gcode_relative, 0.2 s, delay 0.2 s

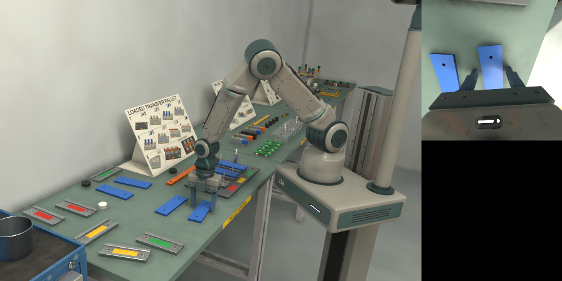R 457 -120 18, -1 0 -100, -75 66 1, 64. Base. Camera 944 1000 691, -38 -86 -33, -92 39 7

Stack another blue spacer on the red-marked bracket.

G91 G1 X0.0 Y0.1 Z0.0 A-0.5 B0.2 C0.0 S37.0
